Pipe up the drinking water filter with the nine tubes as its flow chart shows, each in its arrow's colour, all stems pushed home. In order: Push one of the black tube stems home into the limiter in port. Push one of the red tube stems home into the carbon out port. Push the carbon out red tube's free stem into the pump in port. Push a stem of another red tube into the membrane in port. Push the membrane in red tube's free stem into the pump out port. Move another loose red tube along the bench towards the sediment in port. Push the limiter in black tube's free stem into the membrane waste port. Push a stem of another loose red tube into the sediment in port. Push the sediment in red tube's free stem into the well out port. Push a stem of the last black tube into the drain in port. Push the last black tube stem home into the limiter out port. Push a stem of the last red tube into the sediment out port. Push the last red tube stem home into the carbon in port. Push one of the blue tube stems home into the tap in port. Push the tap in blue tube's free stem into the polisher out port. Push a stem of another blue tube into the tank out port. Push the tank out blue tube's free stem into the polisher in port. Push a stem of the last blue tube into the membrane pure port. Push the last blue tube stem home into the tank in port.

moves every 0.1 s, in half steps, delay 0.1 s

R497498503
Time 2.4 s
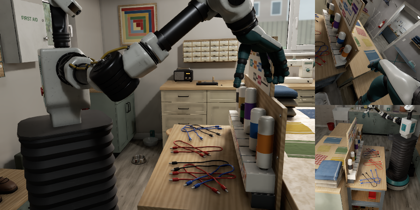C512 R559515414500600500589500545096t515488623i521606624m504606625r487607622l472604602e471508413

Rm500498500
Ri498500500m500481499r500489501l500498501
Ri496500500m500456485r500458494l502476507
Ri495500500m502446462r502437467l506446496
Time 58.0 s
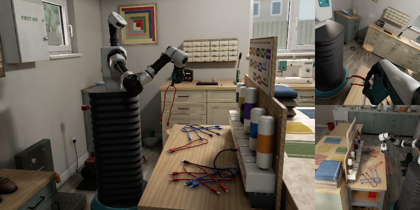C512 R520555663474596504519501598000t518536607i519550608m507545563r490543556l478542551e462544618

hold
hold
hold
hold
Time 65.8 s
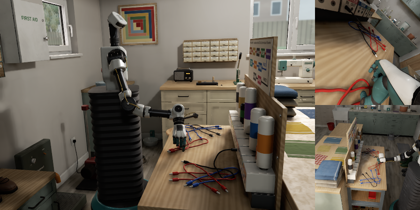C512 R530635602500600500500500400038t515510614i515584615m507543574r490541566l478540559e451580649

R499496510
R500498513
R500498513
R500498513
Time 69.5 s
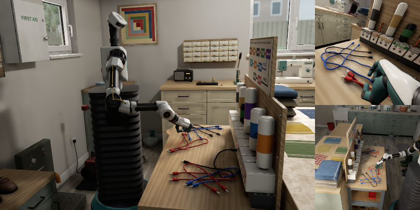C512 R538627652508592538599488508011t517529606i518566608m506543574r490541566l479539560e431573634

hold
R499498502
hold
hold
hold
R502498501
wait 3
R500510518498500499500
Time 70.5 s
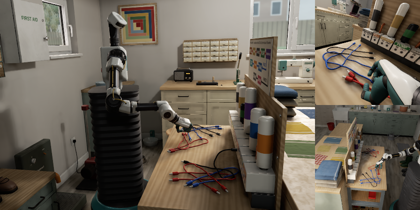C512 R538627652508592539599488509011t517529606i518566608m506543574r490541566l479539560e431573634

R500524534496500499500
R498538546496500499500
R499540541494502500500
R500540531496502499500
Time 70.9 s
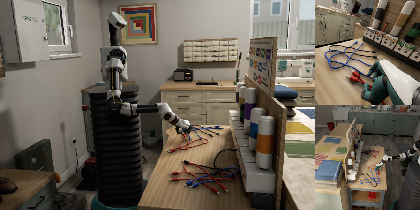C512 R538633657508593537599488509011t517529606i518566608m506543574r490541566l479539560e431577640

R500534518
R500520506
hold
hold
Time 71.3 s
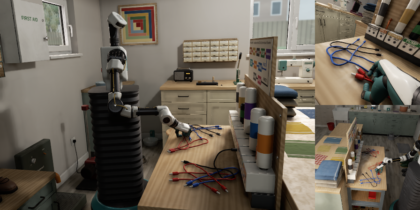C512 R538639660509593535599487508011t517529606i518566608m506543574r490541566l479539560e431582647

hold
Rt500505500i500495500
hold
Ri500495500
Ri500495500
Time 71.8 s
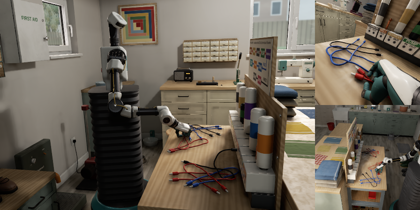C512 R538639660509593535599487508006t517532606i518562608m506543574r490541566l479539560e431582647

Ri500495500
Rt501502500i501495500
Rt501503500i501495500
Rt500503500i501494499
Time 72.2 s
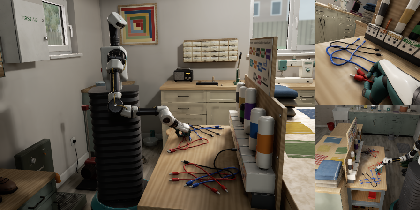C512 R538639660509593535599487508001t517534606i518558608m506543574r490541566l479539560e431582647

Rt500503500i501494499
Rt500503500i501494499
Rt500504500i500498499
Rt500505497i501493496m500500499r500500499l500500499
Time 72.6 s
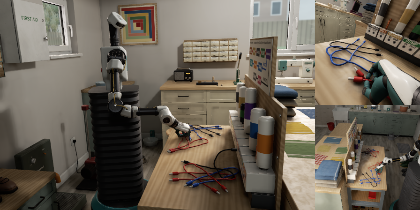C512 R538639660509593535599487508000t518536607i519554610m506543574r490541566l479539560e431582647

Rt501516489i503483487m500500497r500500497l500500498
Rt503524481i506475478l500500497
Rt503527479i506474476m500500497r500500497
Rm500500497r500500497l501501498
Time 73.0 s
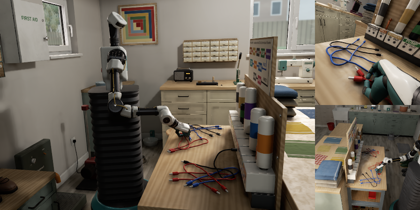C512 R538639660509593535599487508000t518537606i519553609m506543572r490541564l479540558e431582647

Rm500500497r500500497l501501498
Rt504526479i507473476m500500497r500500497l501501498
Rm500500497r500500497l500500498
Rm500500497l500500498
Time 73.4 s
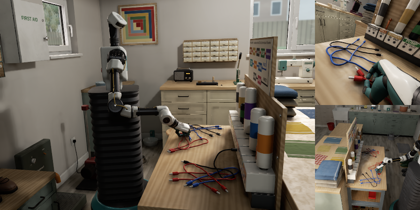C512 R538639660509593535599487508000t518538606i519554609m506543568r490541561l479541555e431582647

Rt504526479m500500497r500501497l500500498
Rm500500497l500501498
R500496503m500501498r500501498l500501498
R500484503r500501499
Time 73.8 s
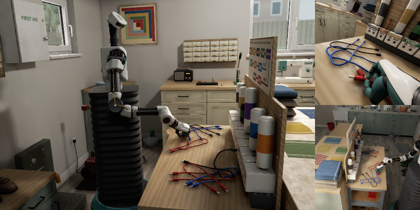C512 R538638660509593535599487508000t518538606i519554609m506543564r490541557l478541552e431582647

R499468502m500502499
R500448500m500501499r500501499
R502436501
R500436503
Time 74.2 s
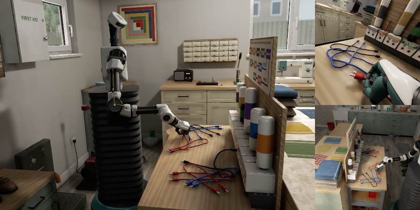C512 R538634660509593535599487508000t518538606i519553609m506545563r490542556l478542551e430581644

R499446504r499501500
R500466503
hold
R500496503499500502500
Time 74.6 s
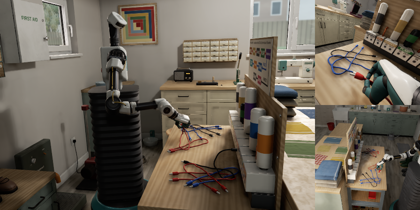C512 R538624660509593535599487508000t518538606i519553609m506545562r490543556l478542551e429577639

hold
hold
hold
B501497504
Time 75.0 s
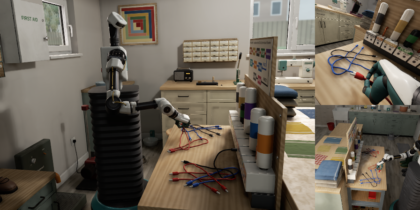C512 R538624660508593535599488508000t518538606i519553609m506545562r489543556l478542551e429577639

B505486517
B511472535
B517459550
B520452558
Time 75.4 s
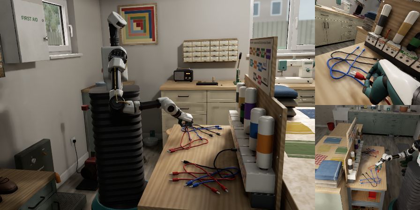C512 R544623662507594535598488515000t518538606i519553609m506545562r489543556l478542551e436577634

B521451559
R502498501 B518457553
B513468540
B507483522
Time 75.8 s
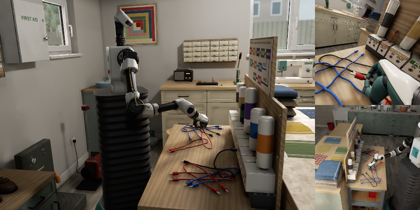C512 R566625661500593536595488530000t519538606i519553609m506545562r489543556l478542551e462577619

hold
hold
hold
hold
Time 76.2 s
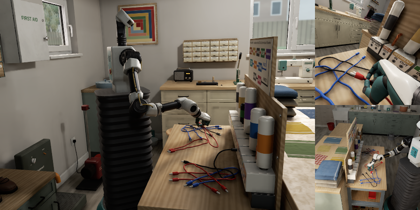C512 R568623665500593535594488532000t519538606i519553609m506545562r489543556l478542551e468578617

hold
hold
hold
hold
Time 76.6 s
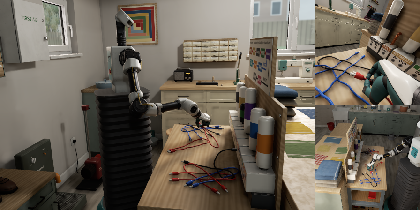C512 R568624663499593536594488532000t519538606i519553609m506545562r489543556l478542551e468577617

hold
hold
hold
hold
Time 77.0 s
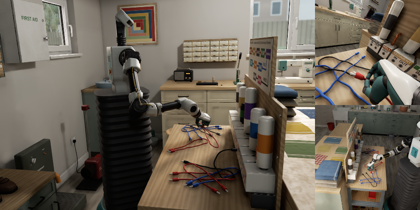C512 R568624664500593536594488532000t519538606i519553609m506545562r489543556l478542551e468577617

R505496494500512500500
R509496487499528502500
R512496476500544503500
R515496470500554503500
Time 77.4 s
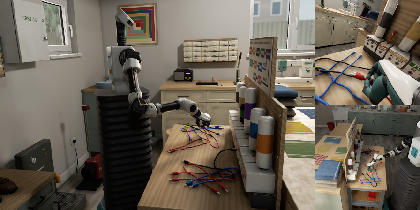C512 R569624662503593536597489522000t519538606i519553609m506545562r489543556l478542551e467578617

R519494466500562503500
R521494466500566503500
R521494466500566503500
R523496464502566504500
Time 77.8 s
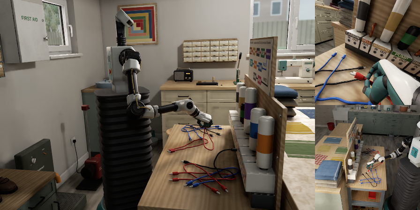C512 R573623655515593533598491482000t518538606i519553609m506545562r489543556l478542551e464582623

R523494464502566504500
R523494464503568503500
R521494466502568501500
R521496466502566501500
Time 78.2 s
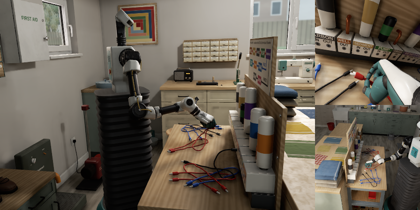C512 R578622648525593526581494442000t518538606i519553609m506545562r489543556l478542551e466586632

R521494466502566501500
R523494464503566503500
R524494465503568503500t504526479
R523494467503566500500
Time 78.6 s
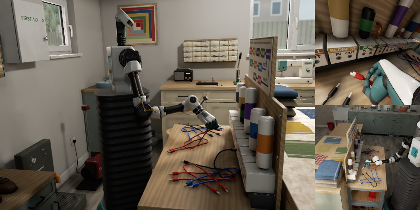C512 R583622640533593515550497413000t518539606i519553609m506545562r489543556l478542551e473588642

R522494468503564500500
R519494469503560500500
R518494473503552500500
R514494478501544498500
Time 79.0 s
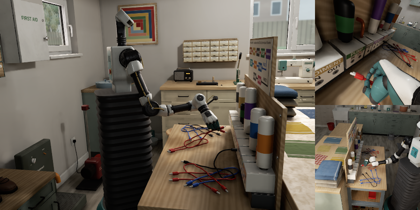C512 R587621633537593503511499401000t518539606i519553609m506545562r489543556l478542551e485587649

R511494483500534500500
R508494488500524500500
R502496494500514500500
hold
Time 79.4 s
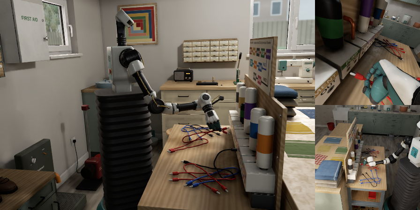C512 R589621630537593496490500401000t518539606i519553609m506545562r489543556l478542551e493584653

hold
hold
hold
R492504506507500501500
R484514513513502503500
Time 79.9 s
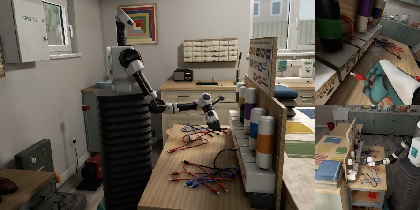C512 R589621630537593496488500401000t518539606i519553609m506545562r489543556l478542551e494583653

R476526519522502505500
R473534522527502505500
R472538524530502505500
R475538520529502506500
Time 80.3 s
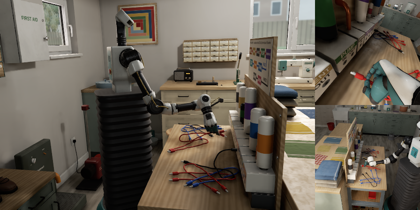C512 R585627634534593509487514402000t518539606i519553609m506545562r489543556l478542551e492584651

R482532518526502506500
R487528515523500504500
R494520513519500503500
R495516512514500502500
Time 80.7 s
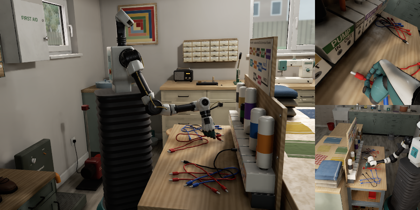C512 R582634637532592524485530406000t518539606i519553609m506545562r489543556l478542551e489585648

R496506507509500502500
R497502503
hold
hold
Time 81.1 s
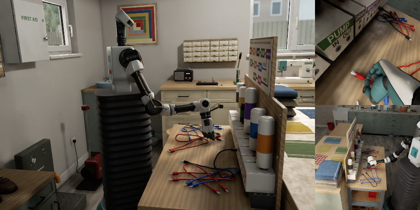C512 R582636639531591529485534407000t518539606i519553609m506545562r489543556l478542551e489584647

R499496502
Rt503523482i506476479m500500501
Rt501511493i503490490m500499505r500498504l501498502
Rt499493500i499509498m500499509r501496506l500499504
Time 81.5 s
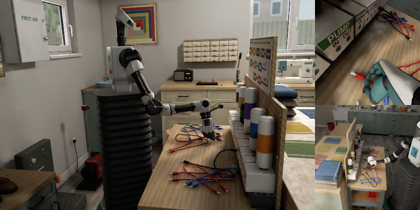C512 R582635638531591529485534407000t518538606i519553609m506545563r489543556l478542551e489584647

Rt498485500i498517499m500499509r500499505l500499505
Rt498483501i498518500r500500503l500499504
Rt499489501i499510500m500500503r500500502l500500502
Rt500497500i500502500m500500502r500500502l500500502
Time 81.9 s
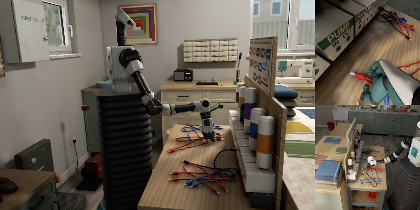C512 R582636638530591529485534407018t517524606i517571607m506543573r490541563l478539557e489584647

Rr500500502
Rt500501500r500500502l501500502
Ri500499500r500500502
hold
Rl500499501
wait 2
R496492502496500499500
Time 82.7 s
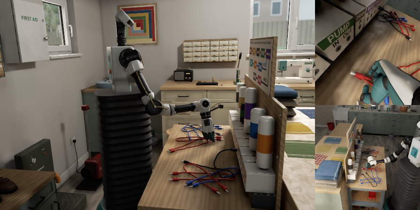C512 R582636639530591529485534407018t517523606i517570607m506543574r490540566l478539560e489584647

R493480502487502497500
R489472504477504496500
R484466507467506496500
R479468509463506494500
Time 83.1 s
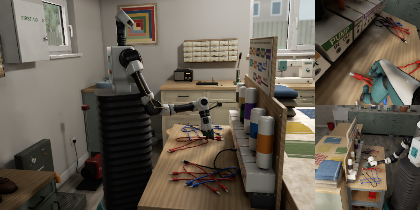C512 R581632638532593519484525405018t517523606i517570607m506543574r490540566l478539560e488585649

R477472509464506496500
R479480506468504494500
R483484504474504496500
R486490504481502497500
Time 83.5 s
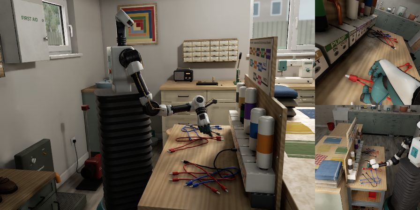C512 R577628639536593497481504402018t517523606i517570607m506543574r490540566l478539560e485588657

hold
hold
hold
R515506497500490497500t501505500i501496500
R531516492500478494500
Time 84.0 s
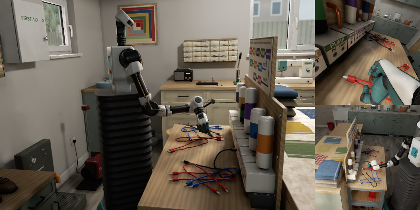C512 R576627639536593491481498402018t517523606i517570607m506543574r490540566l478539560e483588659

R539526488500472494500t500501500i499500500
R536532489500472494500t500505498i500495498m500500499r500500499l501500499
R525534492500480494500t500501500i500498500m499500500r500499500l501500500
R514530496500488497500t500505498i501493498m500500499r500500499l500500499
